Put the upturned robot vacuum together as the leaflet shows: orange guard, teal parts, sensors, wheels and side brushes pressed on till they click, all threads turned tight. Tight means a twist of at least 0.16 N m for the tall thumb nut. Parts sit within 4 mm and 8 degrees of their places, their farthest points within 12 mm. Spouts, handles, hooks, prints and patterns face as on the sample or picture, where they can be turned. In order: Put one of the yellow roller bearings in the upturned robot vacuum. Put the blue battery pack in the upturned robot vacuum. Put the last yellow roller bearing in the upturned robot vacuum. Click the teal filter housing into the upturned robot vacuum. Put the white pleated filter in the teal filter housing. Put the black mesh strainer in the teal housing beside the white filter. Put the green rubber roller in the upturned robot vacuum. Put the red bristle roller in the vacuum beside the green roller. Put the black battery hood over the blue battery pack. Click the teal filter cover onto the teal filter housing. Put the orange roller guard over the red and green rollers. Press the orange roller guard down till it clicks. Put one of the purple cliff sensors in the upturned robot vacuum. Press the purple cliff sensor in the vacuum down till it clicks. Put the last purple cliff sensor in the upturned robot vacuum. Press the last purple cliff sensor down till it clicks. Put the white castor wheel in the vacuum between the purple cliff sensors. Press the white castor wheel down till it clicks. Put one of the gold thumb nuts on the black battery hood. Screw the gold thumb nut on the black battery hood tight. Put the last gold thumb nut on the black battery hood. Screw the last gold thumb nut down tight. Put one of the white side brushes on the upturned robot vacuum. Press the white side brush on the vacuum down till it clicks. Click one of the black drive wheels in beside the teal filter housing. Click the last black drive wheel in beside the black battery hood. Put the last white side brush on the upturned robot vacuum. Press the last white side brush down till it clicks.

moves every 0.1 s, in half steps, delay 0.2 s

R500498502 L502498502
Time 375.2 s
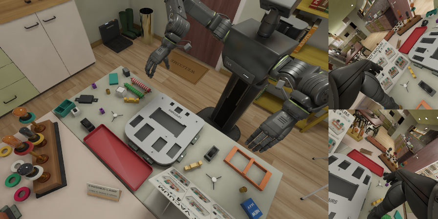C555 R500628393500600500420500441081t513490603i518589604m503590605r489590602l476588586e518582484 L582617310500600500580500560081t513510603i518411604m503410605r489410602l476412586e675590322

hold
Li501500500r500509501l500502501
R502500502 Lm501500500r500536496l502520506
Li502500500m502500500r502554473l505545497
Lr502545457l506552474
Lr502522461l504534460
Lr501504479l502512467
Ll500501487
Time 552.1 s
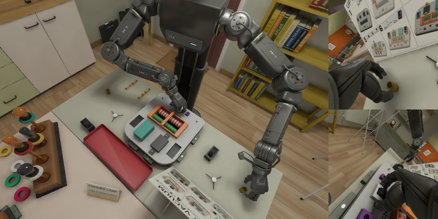C555 R528684383501600496577497437034t512515604i520561605m505561605r491536547l482535543e441631427 L597687283500600500507500600040t512487604i520434606m505434606r492467556l482467550e629612368

R502452500t500498500i500503500m500503500r500499501l500499501e495468476
R509458493r500500503l500500502e505474473
R518478486t501500500i500502500r500500504l500499503e517486474
R526494480m500501500r500499503l501498505
R526500480r500498504
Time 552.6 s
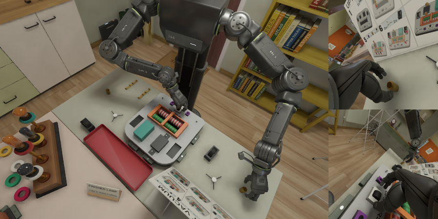C555 R529678382500600500577500437040t512512604i520565605m505565605r491535548l482535544e440626423 L597687283500600500507500600040t512487604i520434606m505434606r492467556l482467550e629612368

R519506487l500500502
R509512495r500499503l500500501
R502520500l500500501
R498526502r500500502l501499502
R499530504t500501500
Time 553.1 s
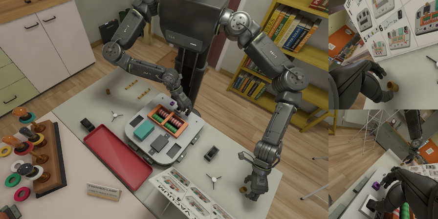C555 R533679378500600500577500437041t513512604i520566605m505566605r491534554l482534548e445627420 L597687283500600500507500600040t512487604i520434606m505434606r492467556l482467550e629612368

R499534504
R496534503500500500500t501502501
R494530501
R494514499t503502502
R494496501t504503502
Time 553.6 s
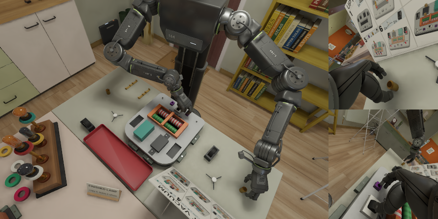C555 R534680379499600500577501437042t510511603i520566605m505566605r492534556l482533550e446627419 L597687284500600500507500600040t512487604i520434606m505434606r492467556l482467550e629612368

R496484501
R496476503
R499476506t501500500
Rt499499500
R501494504
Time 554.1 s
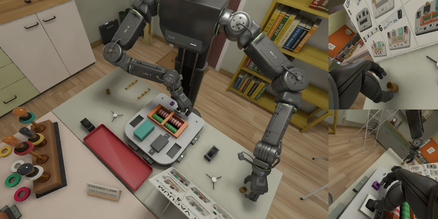C555 R533678378499600501577501437039t514514605i520566605m505566605r492534556l482533550e445627419 L597688283500600500507500600040t512487604i520434606m505434606r492467556l482467550e629612368

hold
hold
hold
R497490504 L499512504t500496500i500503500m500503500
R491482507 L499524504502498500500t500494500i500505500m500505500
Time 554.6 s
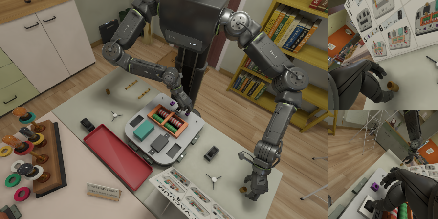C555 R533676378500600500577500437040t513513605i520566605m505566605r492534556l482533550e445626419 L597687283500600500507500600040t512487604i520434606m505434606r492467556l482467550e629612368

R472474514t499500499 L499530504i500505500m500505500
R446474521500498500500 L498524502t500495500i500506500m500506500
R417476531 Lt500496500i500506500m500506500
R396480540500496500500e414454564 L499504504t500496500i500506500m500506500
R383490546 Lt500496500i500506500m500506500
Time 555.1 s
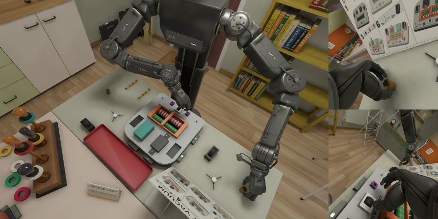C555 R529673380500600500577500437040t513513604i520566605m505566605r492534556l482533550e441624421 L597692283500600501506499600029t513481604i520440606m505440606r492467556l482467550e627614368

R379502548 Lt500496500i500506500m500506500
R377510548502498500500 Lt500496500i500506500m500506500
R377514546500496500500 Lt500499499i500502499m500502499
R377514546 Lt501493498i499503499m500503498r500500499
R377516546500496502500 L498496502t501487496i499504498m500504497r500500497l500500498
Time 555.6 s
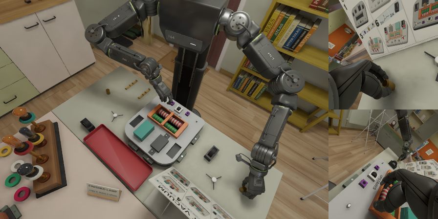C555 R505671389500600500579500438040t512513604i520566605m505566605r492534556l482533550e423615439 L597693283500600501506499600018t513478605i520448606m505447606r492467556l482467550e627615368

R379516546 L498488502t501485496i499506498m500506497
R379518546 L493478505
R379518546502498500500 L475468511m500507497r500500498l501500498
R377518546502496500500 L454462520498502498500r500500498
R379518546 L423458530i499506498r500500498l501500498
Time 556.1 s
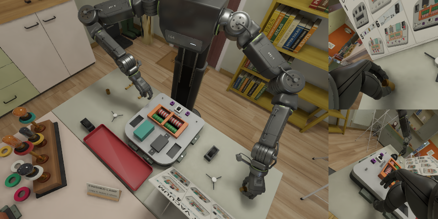C555 R479675398500600499580500440040t512513604i520566605m505566605r492534556l482533550e413605463 L597691283500600501506499600016t513476604i520448605m505448605r492467553l482467548e628614368

R379518546 L400460539500504500500
R379518546500496502500 L385462545r500500498l500500498
R379518546 L379466548
R379518546500496500500 L377470548500504500500
R381518546 L377472546r500499498l500499499e459518477
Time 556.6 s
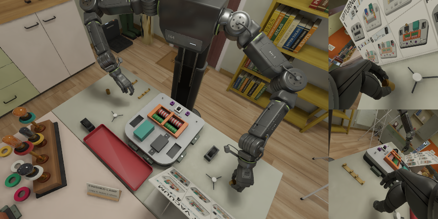C555 R452679408500600500581500442040t512513604i520566605m505566605r492534556l482533550e412600481 L580683289500600500508500600015t513476604i520449605m506448605r492467551l483467545e628613367

R391516543500496500500 L377474546500504500500
R406516537 L377476546500504502500
R425518530e500500502 L377478548
R446522521e499502494 L379478548500504502500t502486496r500499499l500499499
R469522512e499504490 L379476546500504500500
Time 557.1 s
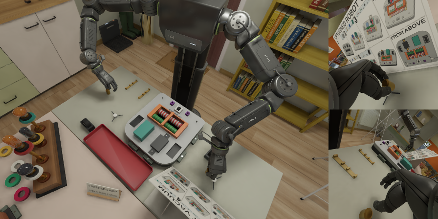C555 R428683417501600500583499444040t512513604i520566605m505566605r492534556l482533550e413598489 L554678299501600500510500599015t513476604i520449605m506448605r492466548l482466544e619617363

R487520508e499506490 L379476546
Re499504490 L379476546500504500500e408518476
R500504502 L379478548e403500470
L377476548500504502500r499499500e401476465
L379480548500504502500e396458463
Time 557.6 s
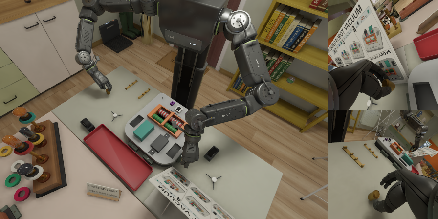C555 R420687420501600500583500444040t512513604i520566605m505566605r492534556l482533550e413599488 L527673309500600500512500599015t513476604i520449605m506448605r492465547l482465543e602623358

L391490543e399458471
L406502539500504500500e407466482
L429514529e424474490
L448520521e439476494
L471520512e461484497
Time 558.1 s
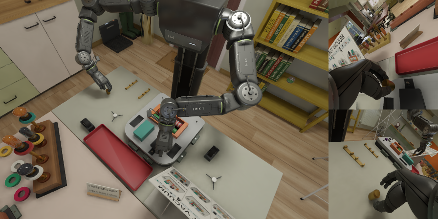C555 R420687420500600500583500444040t512513604i520566605m505566605r492534556l482533550e413599488 L501670319500600500515500599015t513476604i520449605m506448605r491464547l482465543e581617351

L489516506e478490499
L500510502
hold
hold
hold
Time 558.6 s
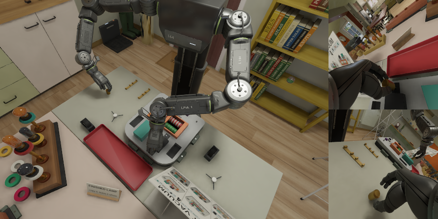C555 R420687420500600500583500444040t512513604i520566605m505566605r492534556l482533550e413599487 L494674321500600500516500599015t513476604i520449605m506448605r491464547l482465543e573613350

hold
hold
R504498499
R506498499 L504498501
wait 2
R504498499 L504498499
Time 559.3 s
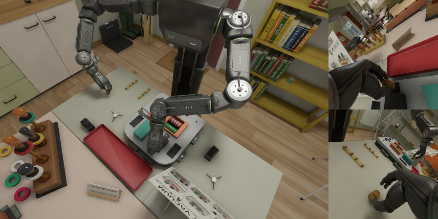C555 R420687419500600500583500444040t512513604i520566605m505566605r492534556l482533550e413599487 L494674321500600500516500599015t513476604i520449605m506448605r491464547l482465543e573613350

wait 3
L502500500
L502502500e494490497
L500506500e489484495
L500508500e492488497
L502512502e494494499
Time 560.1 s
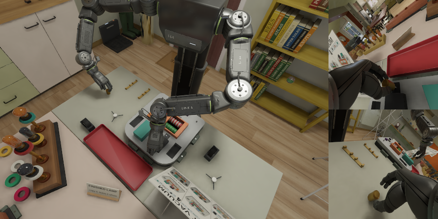C555 R421687419500600500583500444040t512513604i520566605m505566605r492534556l482533550e413599487 L495675321500600500516500599015t513476604i520449605m506448605r491464547l482465543e573613350

L502512502500502500500e496500501
L504512501e496506503
L502512502e494506503
Le496506503
L502504502
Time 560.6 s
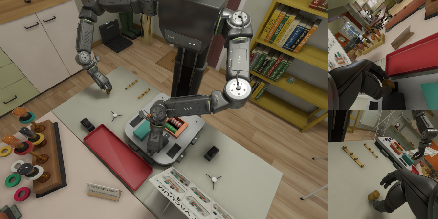C555 R421687419500600500583500444040t512513604i520566605m505566605r492534556l482533550e413599487 L494677321500600500517500599015t513476604i520449605m506448605r491464547l482465543e572612350

hold
hold
L502500502498544498500
L502500502497590496500
L502500502497624496500e559464486
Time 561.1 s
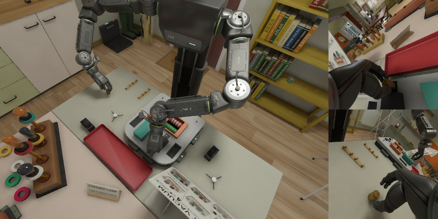C555 R421687419500600500583500444040t512513604i520566605m505566605r492534556l482533550e413599487 L494679321500600500517500598015t513476604i520448605m506448605r491464547l482465543e572612350

L504500503500632498500
L504500503500620500500
L504500503500604502500
L502500502500590502500t500488497
L502498500501562504500
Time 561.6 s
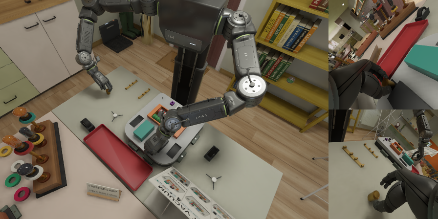C555 R421687419500600500583500444040t512513604i520566605m505566605r492534556l482533550e413599487 L494679321502600498586499551015t514475604i520448605m506447605r491464547l482465543e581605348

hold
L502500502500510502500
L502500502
hold
Lt500490497i499505499m499505499
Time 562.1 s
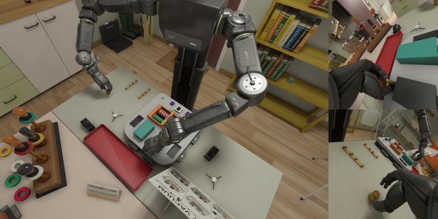C555 R421687419500600500583500444040t512513604i520566605m505566605r492534556l482533550e413599487 L494679321500600498598500519015t514475604i520448605m506447605r491464547l482465543e581603347

Lt500496499i500502499m500502499
Lt500501500i500499500m500499500
Lt500501500i500499500
Lt500502500i500498500m500498500
Lt500502500i500497500m500497500
Lt500505500i500494500m500494500r500500501l500500501
Lt500506500i500493500m500493500l500502502
Lt499504500m500495500r500501505l501503503
Lr500500504l500501503
Lr500501503l500500502
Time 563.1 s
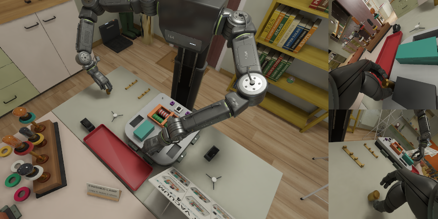C555 R421687419500600500583500444040t512513604i520566605m505566605r492534556l482533550e413599487 L494679321500600498598500519028t514481605i520441605m506441605r491465548l481465544e581603347

Lr500500502l500500501
Ll500500501
L496498499502500500500r500500502l501500501
L487500496504500501500l501500501
L482500488504498501500r500500502l501500501
L483500480502494502500l500500501
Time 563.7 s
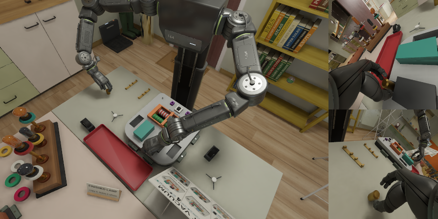C555 R421687419500600500583500444040t512513604i520566605m505566605r492534556l482533550e413599487 L494679321500600498598500519032t513483605i520439605m506438605r491465553l481467547e581603347

L483500478500492500500l500500501e470502502
L482500484500490500500t500496500r500501501l500500501
L479498493500490500500t500493499
L476496501500490502500t501491499l500500501
L479496509500490502500t503490499
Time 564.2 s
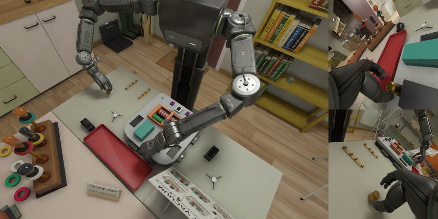C555 R421687419500600500583500444040t512513604i520566605m505566605r492534556l482533550e413599487 L490679317500600500597500523038t512489605i520439605m506438605r491466555l482467549e575604348

L482498516500490502500t505490499
L489498524500488500500t508491500
L495498527500488500500t510494500l501500500
L505500526500488500500t511500501
L516500518500488500500t509504501e508486497
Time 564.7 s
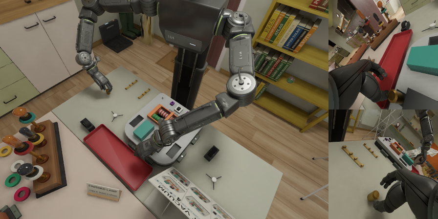C555 R421687419500600500583500444040t512513604i520566605m505566605r492534556l482533550e413599487 L486679318500600501595500530027t506478603i520439605m506438605r491466556l482467550e572603347

L525500507500490500500t504506501e512488496
L528500498500490500500t501506501
L527500490500490500500t498508501
L524500485500490500500t494509501
L519500479500490500500t493510501
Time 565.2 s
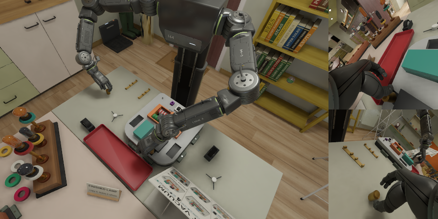C555 R421687419500600500583500444040t512513604i520566605m505566605r492534556l482533550e413599487 L488679321500600501593500537025t521476603i520439605m506438605r491466556l482467550e574600347

L513500476500490500500t491508501
L505500475498490500500t490505501
L495498478498490500500t489499500
L486498486498490500500t488494500
L479498495500490500500t490490499
